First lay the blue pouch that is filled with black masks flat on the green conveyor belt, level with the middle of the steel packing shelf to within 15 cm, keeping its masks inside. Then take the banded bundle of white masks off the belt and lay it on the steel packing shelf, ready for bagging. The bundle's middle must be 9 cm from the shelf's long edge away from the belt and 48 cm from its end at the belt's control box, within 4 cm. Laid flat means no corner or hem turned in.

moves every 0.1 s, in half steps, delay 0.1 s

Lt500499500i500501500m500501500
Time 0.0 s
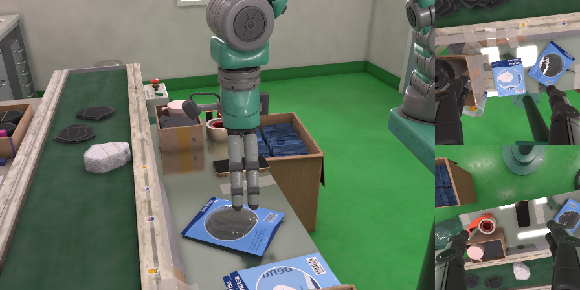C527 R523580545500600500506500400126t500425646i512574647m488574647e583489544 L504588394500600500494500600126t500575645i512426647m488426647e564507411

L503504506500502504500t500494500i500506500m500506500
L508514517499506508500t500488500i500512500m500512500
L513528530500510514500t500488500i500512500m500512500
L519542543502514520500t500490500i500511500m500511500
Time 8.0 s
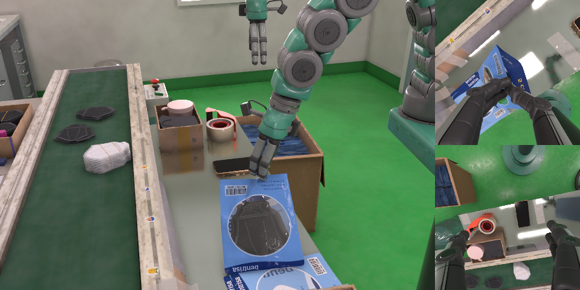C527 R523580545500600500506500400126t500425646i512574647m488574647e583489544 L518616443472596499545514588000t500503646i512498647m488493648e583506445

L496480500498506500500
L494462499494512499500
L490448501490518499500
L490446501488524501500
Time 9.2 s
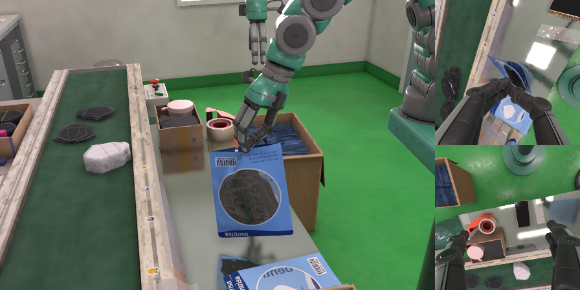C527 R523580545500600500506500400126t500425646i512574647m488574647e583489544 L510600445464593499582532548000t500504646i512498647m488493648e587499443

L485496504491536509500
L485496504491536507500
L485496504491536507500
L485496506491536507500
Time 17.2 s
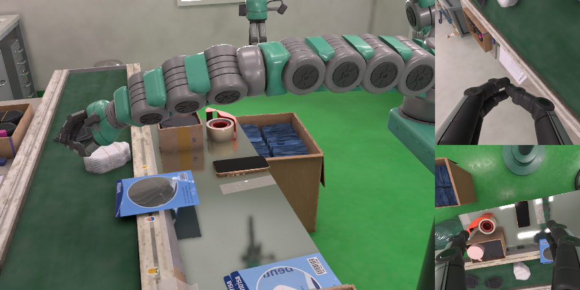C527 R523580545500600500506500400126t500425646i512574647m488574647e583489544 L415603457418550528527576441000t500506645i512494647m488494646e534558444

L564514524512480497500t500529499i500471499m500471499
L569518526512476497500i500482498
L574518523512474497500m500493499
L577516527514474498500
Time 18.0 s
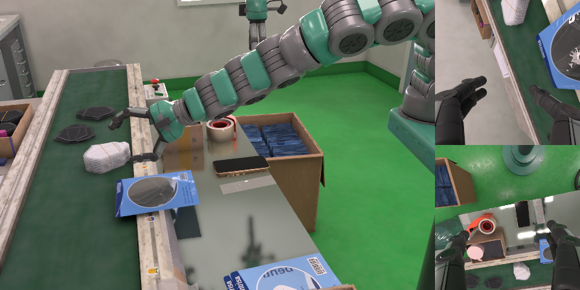C527 R523580545500600500506500400126t500425646i512574647m488574647e583489544 L445609467412547508543585471070t500544645i512457646m488456647e556541444

L592522525519466496500m500501500
L593522527519468496500
L592528525516468498500e534514516
L588538525514472498500e525514527
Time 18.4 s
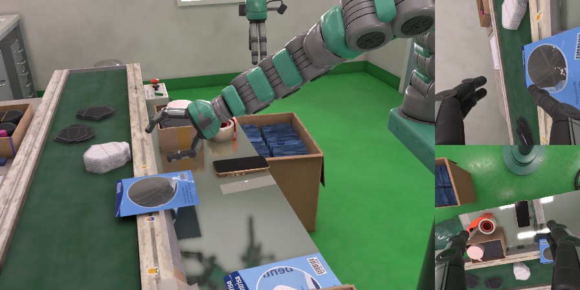C527 R523580545500600500506500400126t500425646i512574647m488574647e583489544 L465613473412548495548587494070t500544645i512457646m488457647e565540447

L580548520510480497500e515518526
L571558513504486498500e508530517
L563568512502492498500e501530524
L552572506e495532526
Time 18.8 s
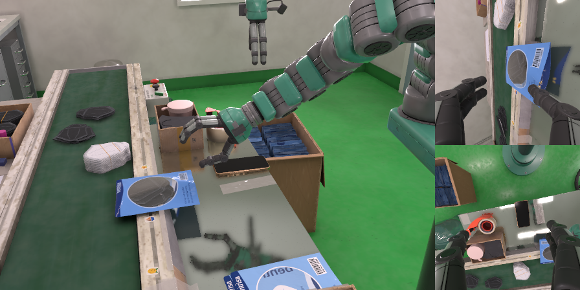C527 R523580545500600500506500400126t500425646i512574647m488574647e583489544 L483622478414549486549587508070t500544646i512457646m488457647e570545450

L538574505
L522568501
L508554499
L500536498
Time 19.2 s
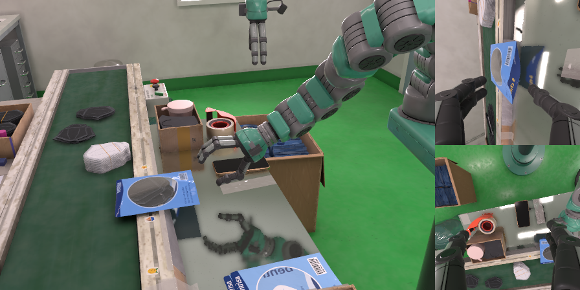C527 R523580545500600500506500400126t500425646i512574647m488574647e583489544 L492637479415550485549587509069t500544646i512457646m488457647e568553454

L498516500
hold
hold
L484508498t500498500i500502500m500501500
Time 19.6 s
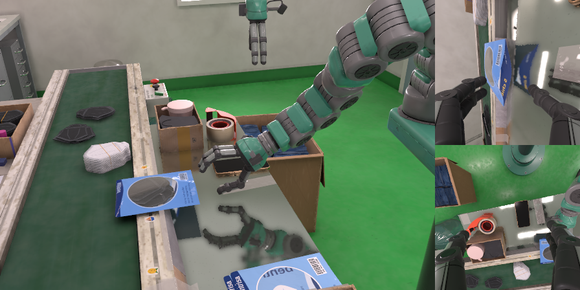C527 R523580545500600500506500400126t500425646i512574647m488574647e583489544 L492642479415550485549587509069t500544646i512457646m488457647e567557455

L468514494500498500500
L457514491t500493500i500505500m500505500
L455512491t500499500i500501500m500500499
L458508495t500494500i500505500m500505500
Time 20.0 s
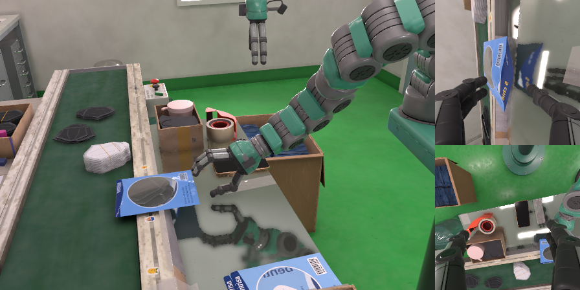C527 R523580545500600500506500400126t500425646i512574647m488574647e583489544 L486644478415550484549587509066t500541646i512459646m488458647e564558457

L459502493t500501500i500501500m500501500
L464500494
L474502495i500499500
L484500496
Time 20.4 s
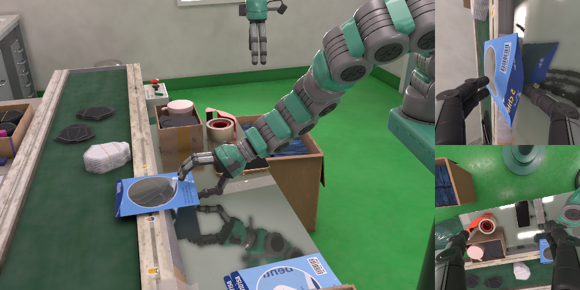C527 R523580545500600500506500400126t500425646i512574647m488574647e583489544 L477645477415550484549587509061t500539646i512462647m488461647e561559459

hold
L498500500
hold
hold
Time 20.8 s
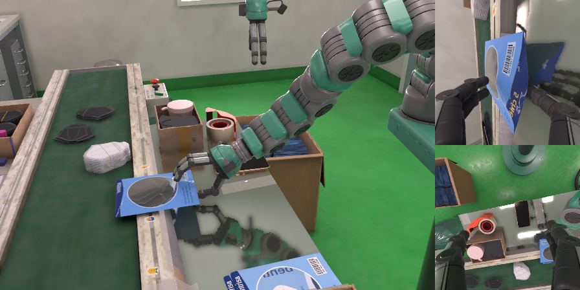C527 R523580545500600500506500400126t500425646i512574647m488574647e583489544 L475645476415550484549587509062t500540646i512461646m488461647e560559460

hold
Lt500495500i500505500m500505500
hold
Lt500495500i500505500m500505500
Lt500495500i500505500m500505500
Lt500495500i500505500m500505500
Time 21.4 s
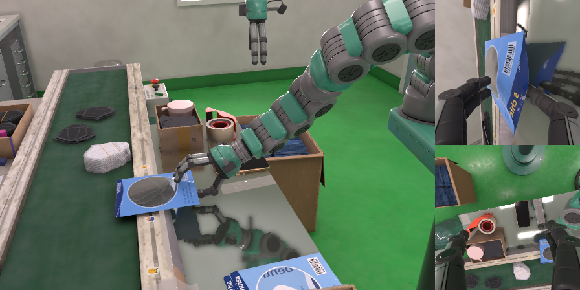C527 R523580545500600500506500400126t500425646i512574647m488574647e583489544 L475645476415550484549587509054t500536646i512465647m488465647e560560460

Lt500495500i500505500m500505500
Lt500495500i500505500m500506500
Lt500495500i500505500m500506500
Lt500495500i500505500m500506500
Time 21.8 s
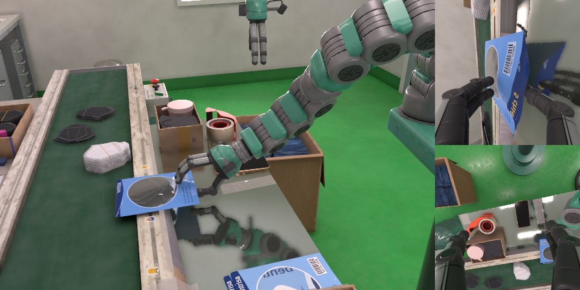C527 R523580545500600500506500400126t500425646i512574647m488574647e583489544 L475645476415550484549587509043t500530646i512470647m488470647e560560460

Lt500495500i500505500m500506500
Lt500495500i500505500m500506500
Lt500495500i500505500m500506500
Lt500495500i500505500m500506500
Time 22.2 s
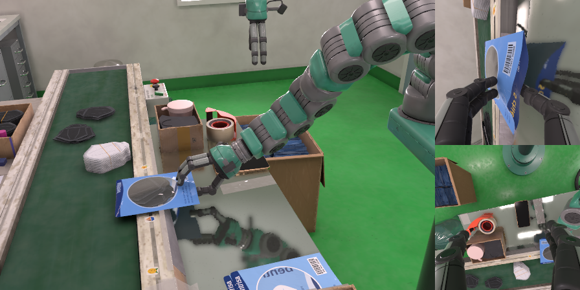C527 R523580545500600500506500400126t500425646i512574647m488574647e583489544 L475645476415550484549587509031t500524646i512476647m488477647e560560460

Lt500495500i500505500m500506500
Lt500495500i500505500m500506500
Lt500495500i500505500m500506500
Lt500495500i500505500m500506500
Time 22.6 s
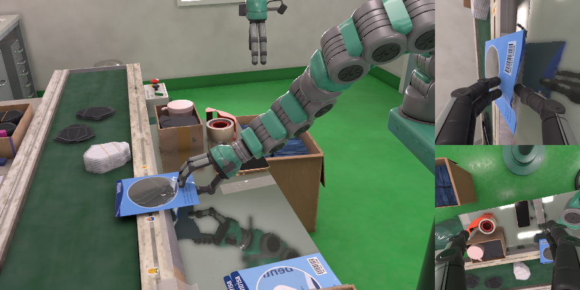C527 R523580545500600500506500400126t500425646i512574647m488574647e583489544 L475645476415550484549587509019t500519646i512481647m488484647e560560460

Lt500495500i500505500m500506500
Lt500495500i500505500m500506500
Lt500495500i500505500m500506500
Lt500495500i500505500m500506499
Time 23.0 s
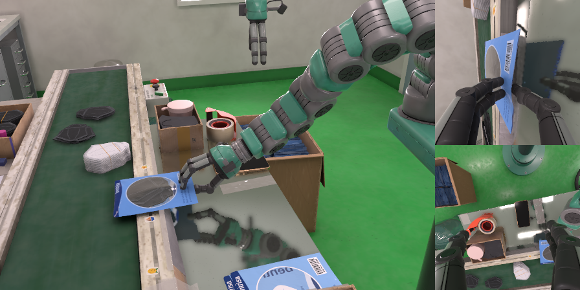C527 R523580545500600500506500400126t500425646i512574647m488574647e583489544 L475645476415550484549587509007t500513646i512487647m488490647e560560460

Lt500495500i500505500m500506499
Lt500494500i500505500m500506500
Lt500494500i500506500
Lt500493499i500506499m500505499
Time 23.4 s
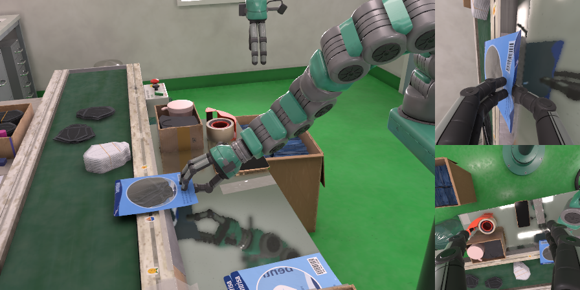C527 R523580545500600500506500400126t500425646i512574647m488574647e583489544 L475645476415550484549587509000t500509646i512491647m488495647e560560460

Lt500498498i500508499
Lt500493497i500505498m500507497
Lt500487494i500509496m500511495
Lt500481491i500512494m500515493
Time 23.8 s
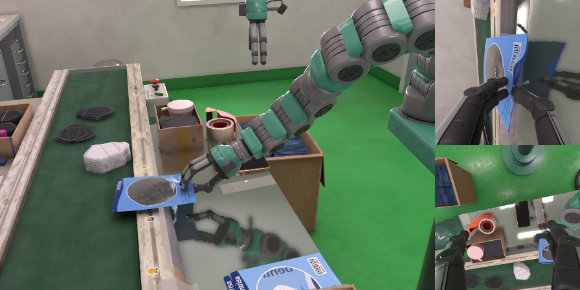C527 R523580545500600500506500400126t500425646i512574647m488574647e583489544 L475645476415550484549587509000t500509647i512494648m488496648e560560460

Lt500480490i500514493m500516492
hold
hold
Li500512494
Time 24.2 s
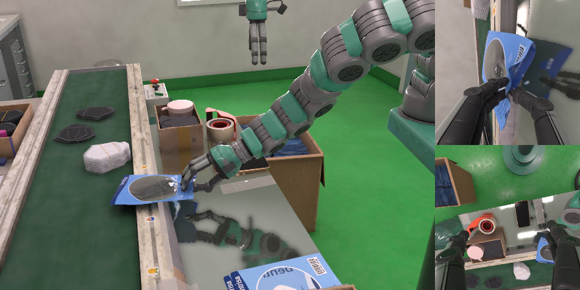C527 R523580545500600500506500400126t500425646i512574647m488574647e583489544 L475645476415550484549587509000t500507647i512495647m488496648e560560460

hold
L500492500500498500500
L498478500500496500500
L494464499500494502500
L492454499500492502500
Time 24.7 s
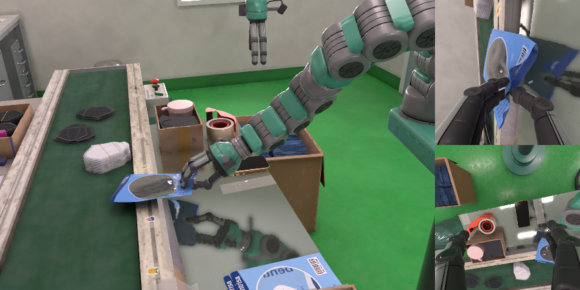C527 R523580545500600500506500400126t500425646i512574647m488574647e583489544 L475642476415550482549587510000t500507647i512495647m488496648e561558460

L486448496498488502500e508472515
L481446494498486504500
L473448491500486504500
L467452486500486502500
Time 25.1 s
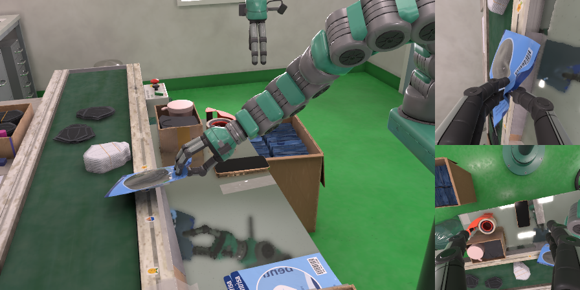C527 R523580545500600500506500400126t500425646i512574647m488574647e583489544 L472632475416548475546588514000t500507646i512496646m488496648e562552463

L469460488498486502500
L477470493498490502500
L486480496500494502500
L496492500
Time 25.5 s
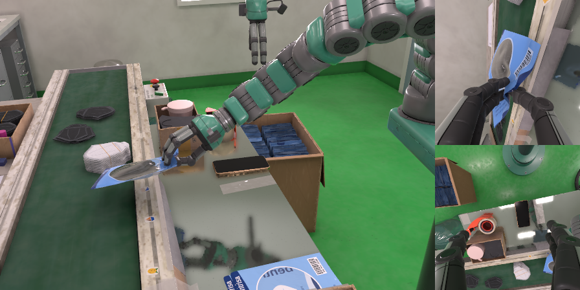C527 R523580545500600500506500400126t500425646i512574647m488574647e583489544 L466624472418547467544588517000t500507646i512496646m488496648e561548469

hold
hold
L482502496502498500500
L465504492504496498500
L445506485508496497500
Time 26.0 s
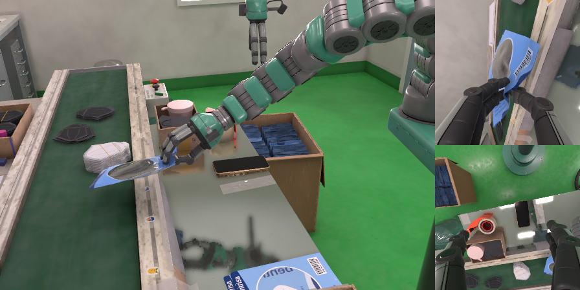C527 R523580545500600500506500400126t500425646i512574647m488574647e583489544 L464623472418547467544588518000t500507646i512496646m488496648e561548470

L432508480510494497500
L422510479510494497500
L420508480511494495500
L418508480513494495500
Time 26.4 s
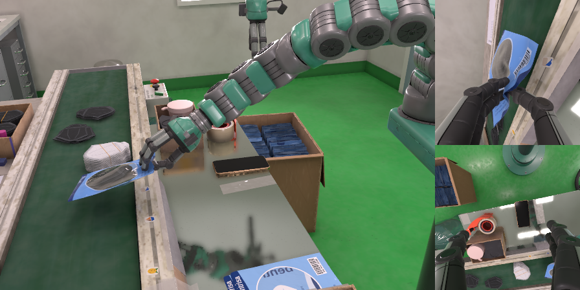C527 R523580545500600500506500400126t500425646i512574647m488574647e583489544 L451625468421552467545585526000t500507646i512496646m488497648e554552475

L418508482512494497500
L422514479510494497500
L431528484511496493500
L451538490509498491500
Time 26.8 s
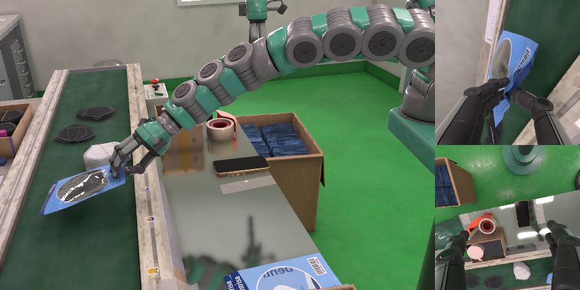C527 R523580545500600500506500400126t500425646i512574647m488574647e583489544 L434628464425558467547581535000t500506646i512496646m488497648e542559478

L470550494505500491500
L486552496503502490500
L492546497503502490500
L496536500503500492500
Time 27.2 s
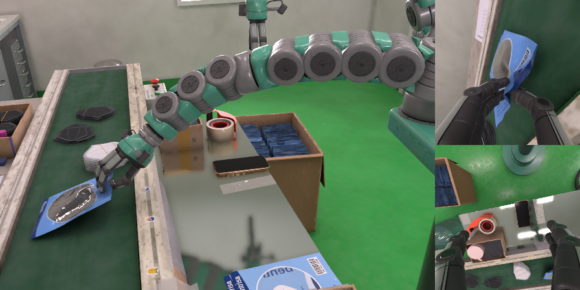C527 R523580545500600500506500400126t500425646i512574647m488574647e583489544 L427637463430565469552575540000t500506646i512496646m488497648e534568476

L500530500501500494500
L502518500
hold
L500502498
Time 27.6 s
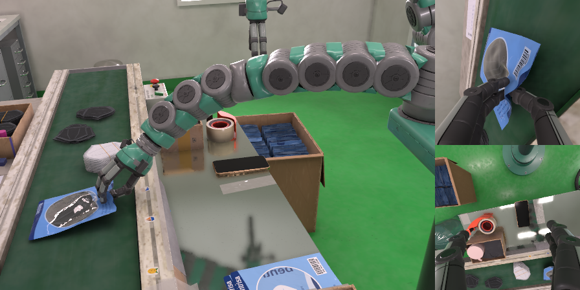C527 R523580545500600500506500400126t500425646i512574647m488574647e583489544 L427643463433568470556573540000t500506646i512496646m488496648e532573476

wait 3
Lt500486493i500509496m500512494
Lt500500497i500496499m500498498
Lt500516499i500482500m500482499
Lt500522500i500478500m500477499
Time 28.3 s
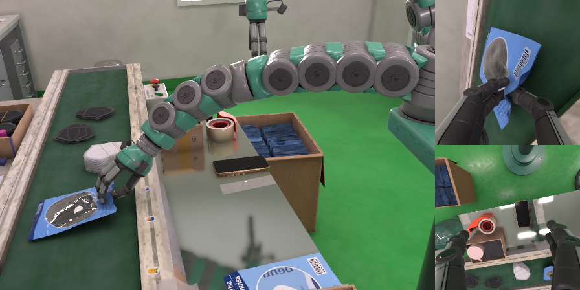C527 R523580545500600500506500400126t500425646i512574647m488574647e583489544 L427643463433568470556573540000t500506646i512495646m488496648e532573475

Lt500521501i500479501m500478500
Lt500511500i500489500m500488500
Li500496500
hold
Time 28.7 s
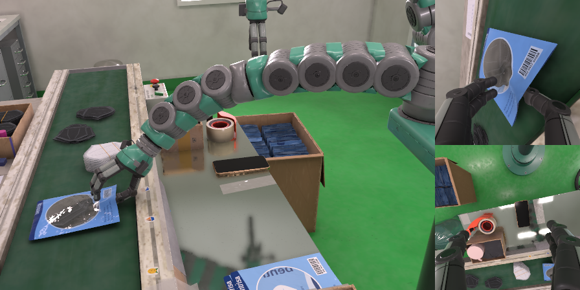C527 R523580545500600500506500400126t500425646i512574647m488574647e583489544 L427643463433568470556573540037t500528646i512473647m488474647e532573475

hold
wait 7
L506498501
L518494504
L527492507
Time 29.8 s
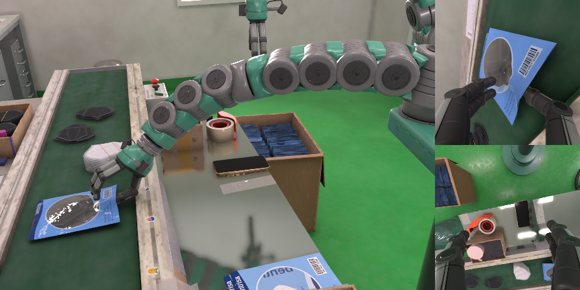C527 R523580545500600500506500400126t500425646i512574647m488574647e583489544 L427643463433568470556573540038t500528645i512473646m488473647e532572475

L531492508
L531480508
L535474508
L534470506
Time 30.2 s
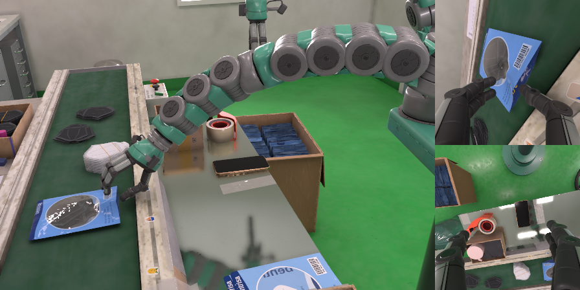C527 R523580545500600500506500400126t500425646i512574647m488574647e583489544 L434640465433568470556573540038t500528645i512473646m488473647e536565476

L528468503
L520480504
L508490503
L502498500
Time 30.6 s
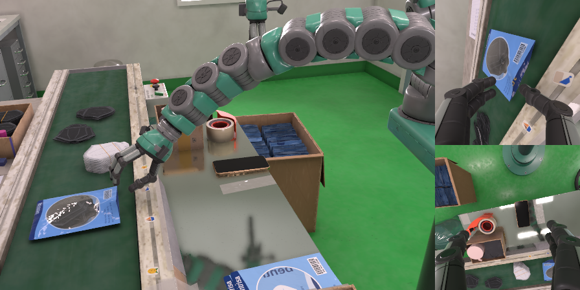C527 R523580545500600500506500400126t500425646i512574647m488574647e583489544 L439635465433568470556573540038t500528645i512473646m488473647e540556476

hold
hold
R484506496500498504500t500505500i500495500m500495500 L512482503
R467516492499496506500t500508503i500494502m500494502 L524464505
R447526488499494510500t500501500i500499500m500499500 L537446506
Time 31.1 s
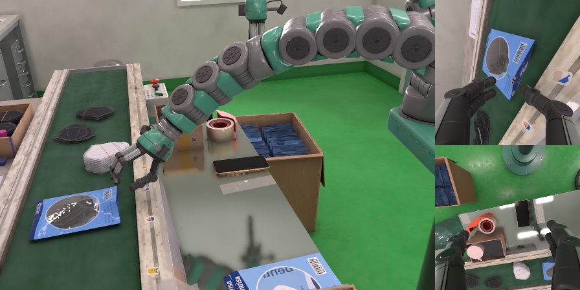C527 R522580545499600500506500400126t500426646i512573647m488573647e582490544 L440634466433568470556573540038t500528645i512473646m488473647e541555476

R431532484498492514500t500503501i500498501m500498501 L548438502500500496500
R418538480498490518500t500513502i500489502m500489502 L558430485503500494500
R412542479498490520500t500500499i500500499m500500499 L565436465503498490500
R408542479497490522500t500507501i500494501m500494501 L567444444504498484500
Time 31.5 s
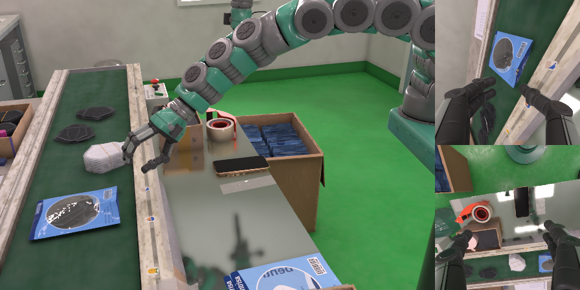C527 R508586541491600498512500401118t500433647i512568648m488568648e574495543 L450621466433569471557572540038t500528645i512473646m488473647e549540474

R410542479498490520500t500493497i500505498m500505498 L571456430504498480500
R406544479499490522500 L570458424506498481500
R408542479499490522500t500494498 L568462421506498481500
R408544479497488522500 L570462420504498480500
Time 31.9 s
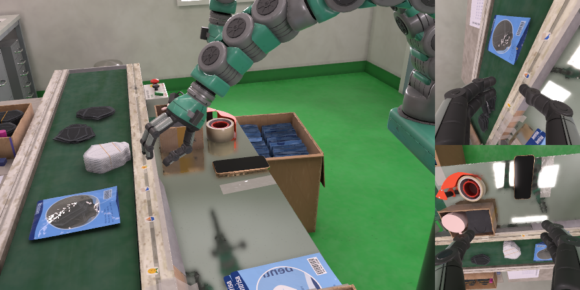C527 R488595537478598496519500402117t500433646i512566648m488566648e562504542 L465610452441576473564564543038t500528645i512473646m488473647e558524459

R410546479498488520500 L570464420505498478500
R408542479497490522500 L568458421505498478500
R408542479497490522500 L568460421504498480500
R408542479497490522500 L561462427504498482500
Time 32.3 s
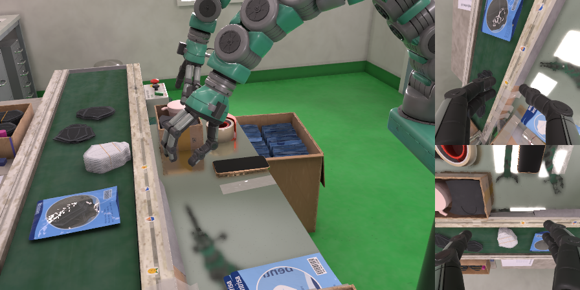C527 R468604532466594492527501404121t500430645i512568647m488568647e551516542 L480602436453584475571553546038t500528645i512473646m488473647e568515441

R408544479499490522500 L556470432504498482500
R408544479499490522500 L542474449504498486500
R408542479497490522500 L528484465501498490500
R408546481498490520500 L514494482
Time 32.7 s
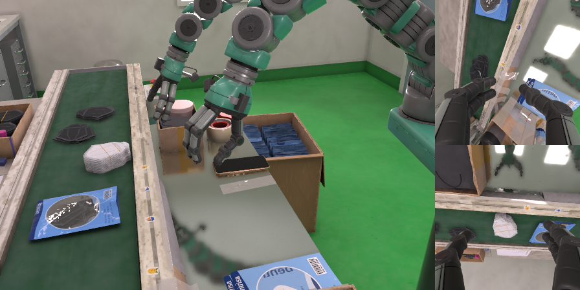C527 R449613528454588488533504406122t500430645i512568647m488568647e540529540 L492595423461590478576545547038t500528645i512473646m488473647e576509427

R410542479497490522500
R418542480498490520500
R427534483498492518500
R445524487498494514500
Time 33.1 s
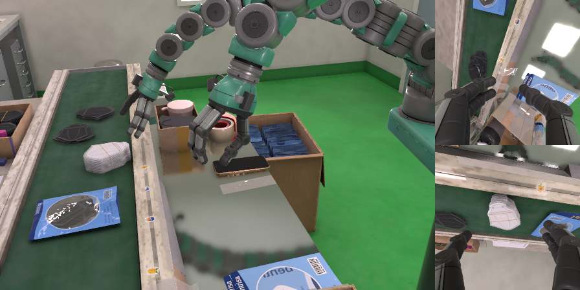C527 R430622523445582483539507408122t500430645i512568647m488568647e529547539 L494594420464590477577543548038t500528645i512473646m488473647e577509425

R463518492499496510500
R480508496
hold
hold
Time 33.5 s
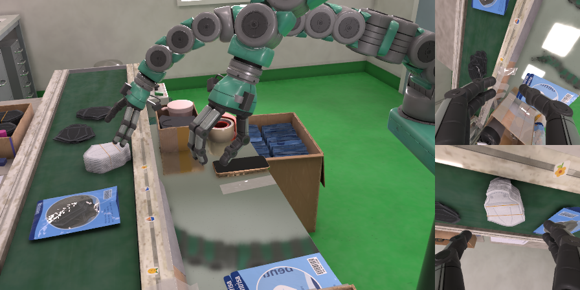C527 R421625521440578480542509410122t500430645i512568647m488568647e525556539 L494594420464590477577543548038t500528645i512473646m488473647e577509425

hold
R491516505496498502500
R483534510492498501500
R475554509492500501500
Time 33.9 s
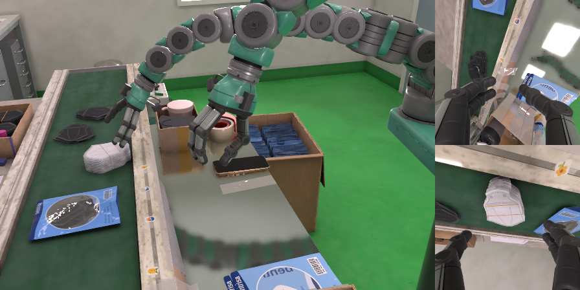C527 R421627521440577479542508410122t500430645i512568647m488568647e524557539 L494594420464590477577543548038t500528645i512473646m488473647e577509425

R474560499494500501500
R477556493
R481550492
R483538492
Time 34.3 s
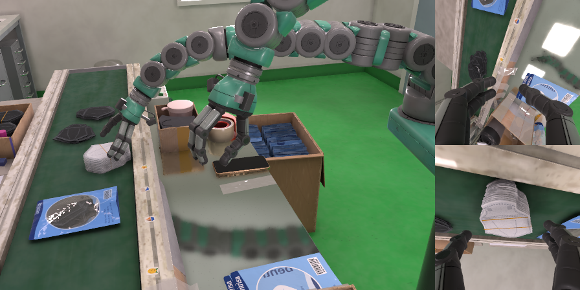C527 R416638522440576476543505410122t500430645i512568647m488568647e520572541 L494594420464590477577543548038t500528645i512473646m488473647e577509425

R487532494
R490516497
R496506500
hold
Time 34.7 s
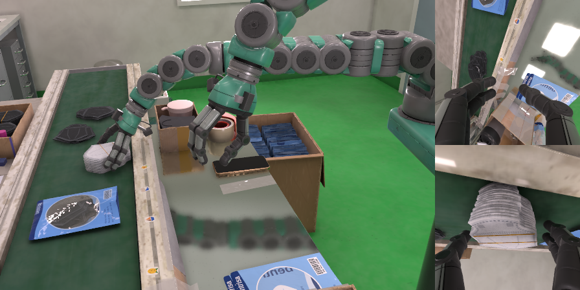C527 R413644521440576476543505410122t500430645i512568647m488568647e517582540 L494594420464590477577543548038t500528645i512473646m488473647e577509425

hold
R498502500t500504500i500498500m500498500
R498504500t500509500i500492500m500492500
Rt500512500i500489500m500489500
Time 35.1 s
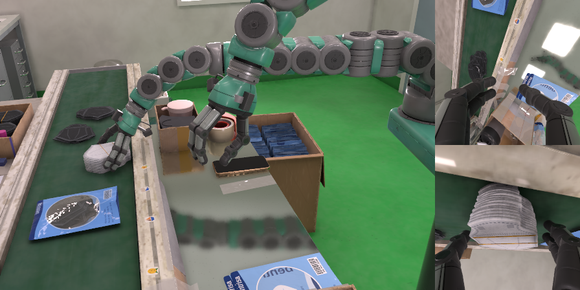C527 R413645521439576476542505410120t500430646i512568647m488568647e517583540 L494594420464590477577543548038t500528645i512473646m488473647e577509425

R500502498t500510500i500489500m500489500
Rt500507500i500489500m500489500
Rt500505500i500489500m500489500
Rt500494500i500489500m500501500
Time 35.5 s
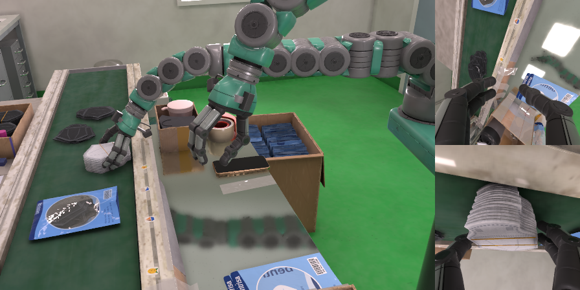C527 R412645521439576476542505410097t500442646i512555647m488557647e517583540 L494594420464590477577543548038t500528645i512473646m488473647e577509425

Rt500493500i500489500
Rt500505501i500498500m500496500
Rt500522501i500490500m500484500
Rt500536499i500482498m500474499
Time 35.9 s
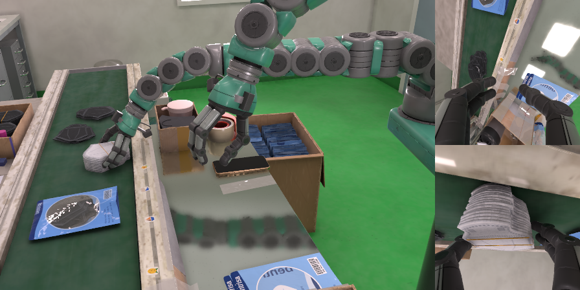C527 R412645521439576476542505410097t500437646i512546647m488556647e517583540 L494594420464590477577543548038t500528645i512473646m488473647e577509425

Rt500534498i500474497m500474499
R500500500t500535496i500470495m500470497
Rt500534496i500470495m500470497
Rt500533495
